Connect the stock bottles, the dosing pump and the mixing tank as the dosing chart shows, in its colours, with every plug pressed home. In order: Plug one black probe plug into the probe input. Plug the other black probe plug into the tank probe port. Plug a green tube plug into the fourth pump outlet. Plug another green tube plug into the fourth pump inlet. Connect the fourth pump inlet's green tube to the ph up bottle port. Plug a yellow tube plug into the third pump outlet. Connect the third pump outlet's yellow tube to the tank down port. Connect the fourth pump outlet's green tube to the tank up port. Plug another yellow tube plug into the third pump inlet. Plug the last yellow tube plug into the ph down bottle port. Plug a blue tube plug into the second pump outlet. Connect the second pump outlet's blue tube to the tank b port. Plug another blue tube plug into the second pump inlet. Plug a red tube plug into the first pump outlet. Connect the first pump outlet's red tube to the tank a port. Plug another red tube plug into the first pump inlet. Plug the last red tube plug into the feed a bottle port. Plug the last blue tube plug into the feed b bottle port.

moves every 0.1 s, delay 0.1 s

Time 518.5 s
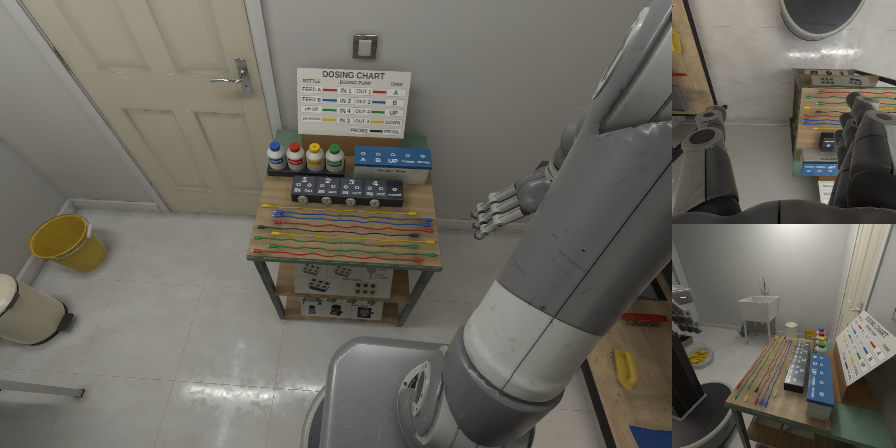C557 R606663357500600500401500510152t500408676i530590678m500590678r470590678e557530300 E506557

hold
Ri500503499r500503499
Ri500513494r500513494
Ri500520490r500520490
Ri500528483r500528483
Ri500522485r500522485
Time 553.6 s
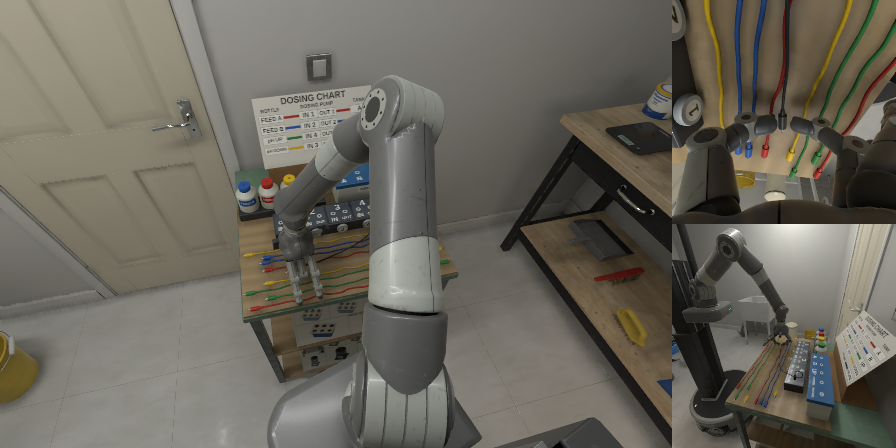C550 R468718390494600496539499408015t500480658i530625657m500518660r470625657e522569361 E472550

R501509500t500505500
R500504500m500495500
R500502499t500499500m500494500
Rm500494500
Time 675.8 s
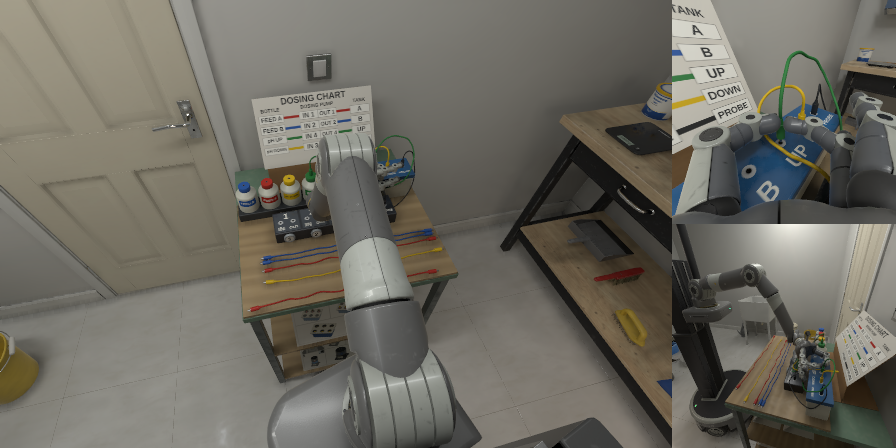C550 R532684476563505577577501437002t500483661i530594677m500509660r470594676e503598371 E472550

R499507498499500500500t500517488i500501500m500480487
R500507497498500501500t500519487m500478485
R499508497t500520486m500476484e504502501
R500509497499500501500
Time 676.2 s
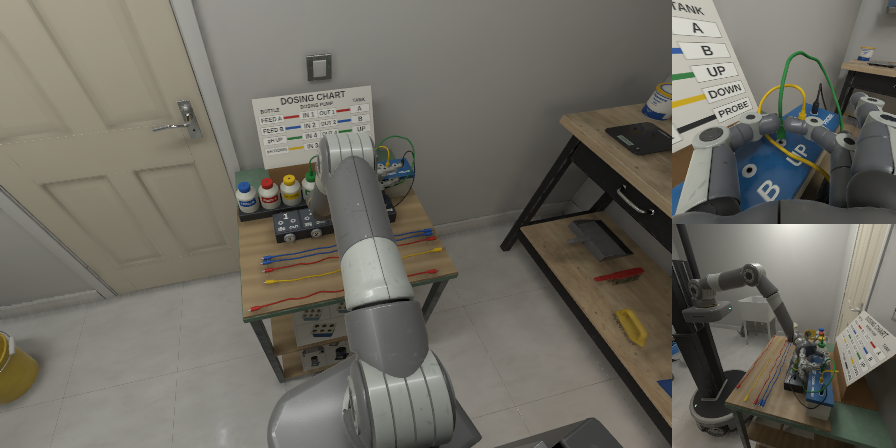C550 R532685476563507577578500437002t500484661i530595676m500509660r470594676e503597371 E472550

R500508498
R499510497
R499512497
R499512497
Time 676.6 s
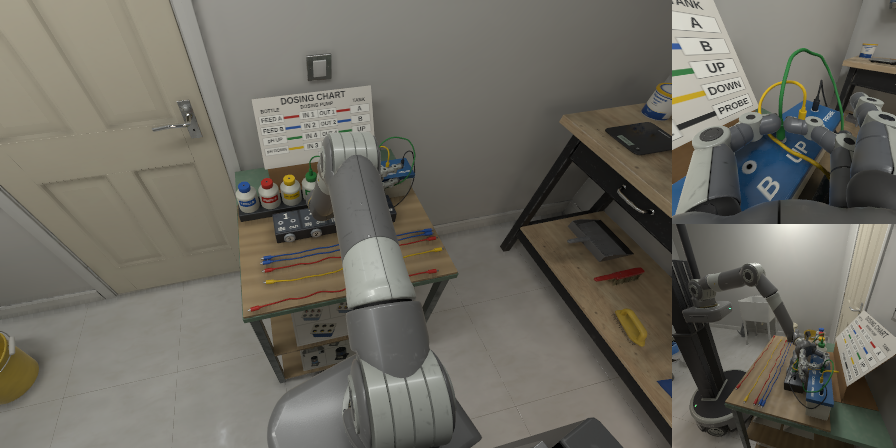C550 R532686476563508578578500437002t500484661i530595676m500509660r470594676e505597372 E472550

R499511496
hold
R499509497
R499507498501501500500
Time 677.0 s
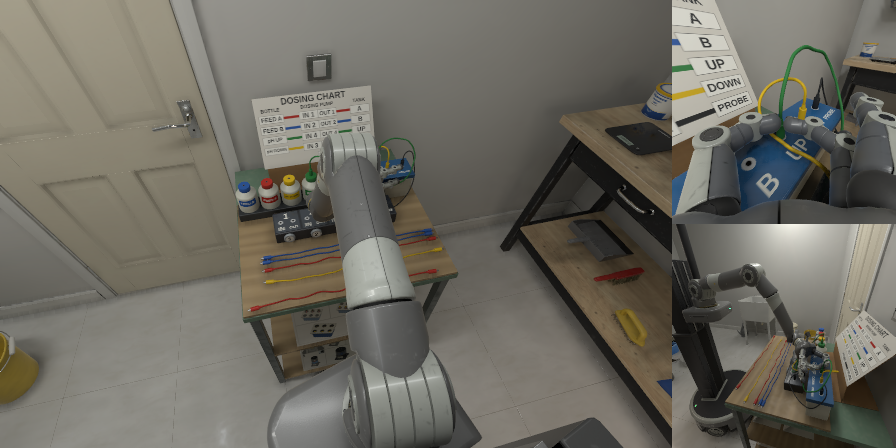C550 R532687476562509578578500437002t500484661i530595676m500509660r470594676e504597372 E472550

R500505498
R500504498
hold
hold
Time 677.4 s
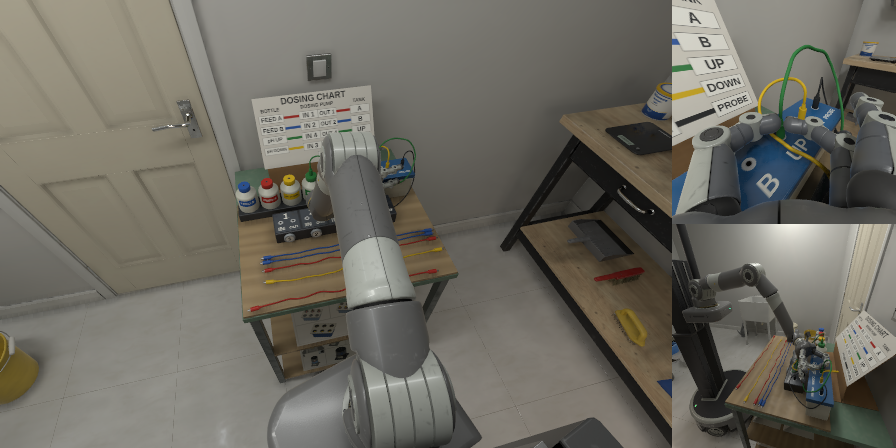C550 R532687476563510577578500437002t500484661i530595676m500509660r470594676e505597371 E472550

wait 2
R499504497
hold
R499505497
R498505496
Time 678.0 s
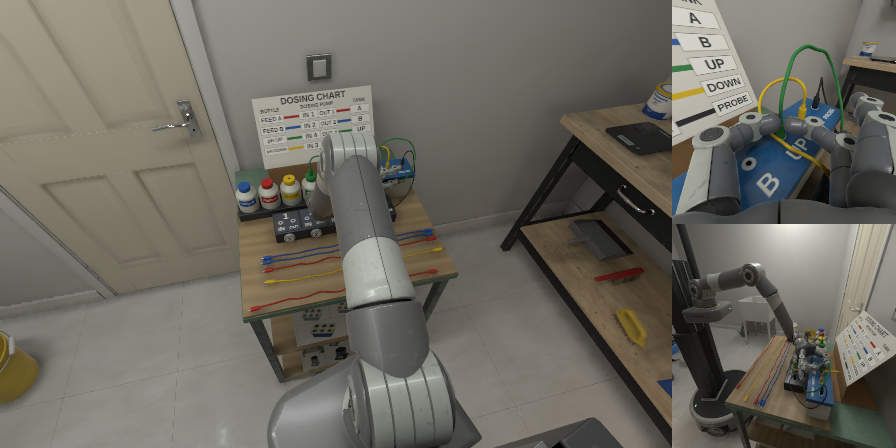C550 R532687475563509577578500437002t500484661i530595676m500509660r470594676e504597371 E472550

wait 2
R499504497
hold
R500502498
R500500498
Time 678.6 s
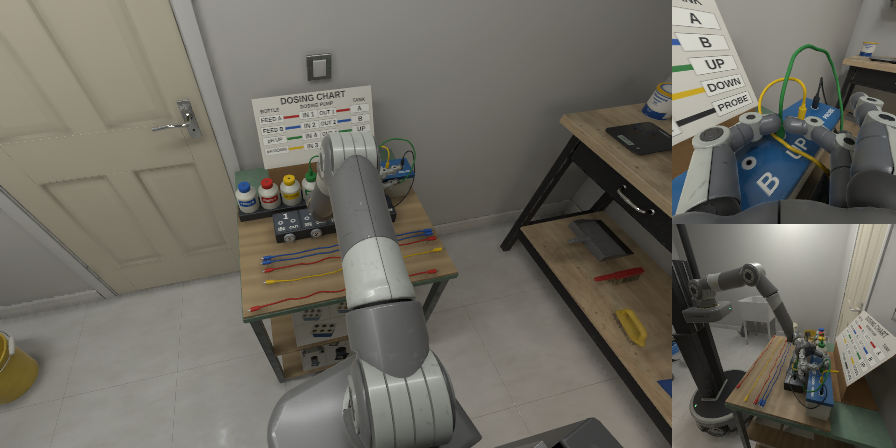C550 R531687475563509577578500437002t500484661i530595676m500509660r470594676e504597371 E472550

hold
hold
hold
R500498499
R500495499
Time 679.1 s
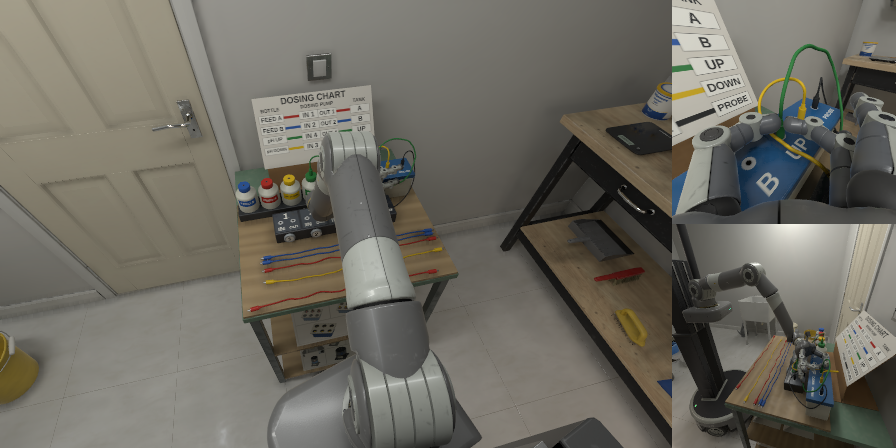C550 R532686475563510577578500437002t500484661i530595676m500509660r470594676e504596371 E472550

R500489499
R501485500
R502483503503500499500
R503488504502500498500t500518487i500499500m500479486
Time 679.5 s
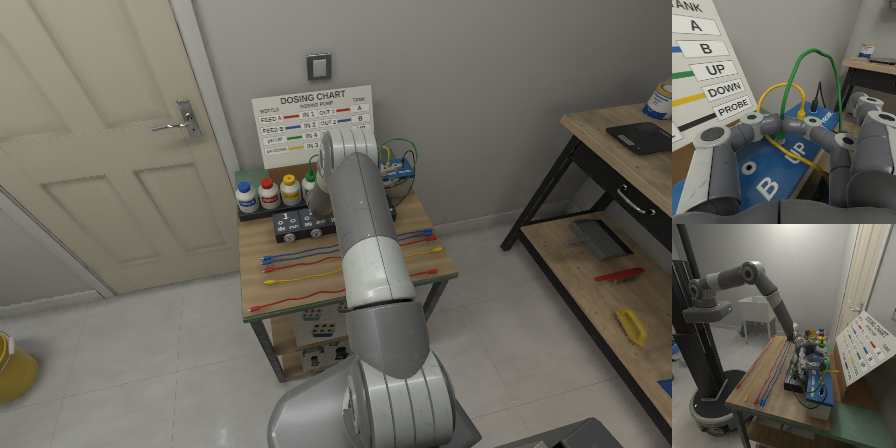C550 R532683475563509577578500437000t500485661i530595676m500508659r470594676e504594370 E472550

R503495505502501498500t500515490i500497501m500483491r500498501
R502498503t500511492i500496501m500488494r500496501
R501500501i500499501m500489494r500498501
Ri500501500r500501500
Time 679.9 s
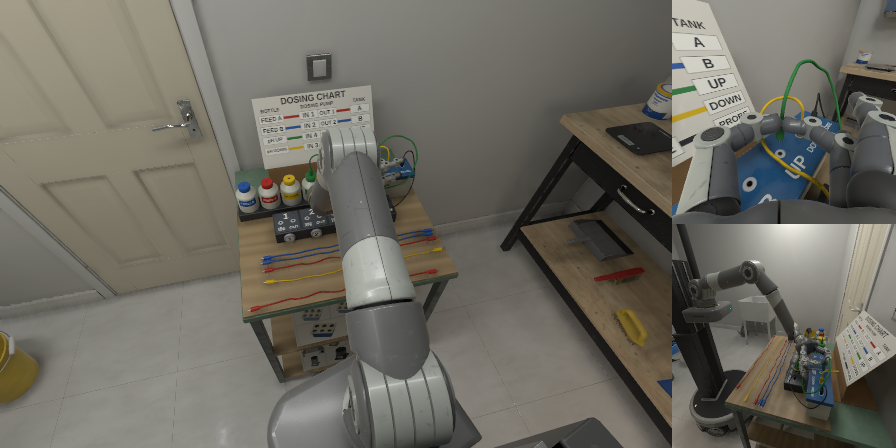C550 R533680477563505577577500436000t500485661i530592677m500508659r470592677e504594370 E472550

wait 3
Ri500501499r500501499
hold
hold
R499500499
R498501497
